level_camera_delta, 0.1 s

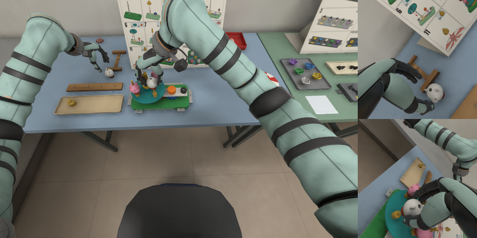R -89 308 298, -1 100 2, -100 -1 6, 28, tips 13 18 104, 21 58 105, 5 59 105. L -324 370 457, 0 100 0, -15 0 -99, 46, tips 13 -10 105, 20 -68 106, 6 -69 105. Base. Head 1 46. Camera 440, 0 88 47, 100 0 0

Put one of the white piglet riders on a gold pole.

R502522501500494500485t500509499i499496499m500496499 L500500500500500500499t500500500i500500500m500500500 B500500500
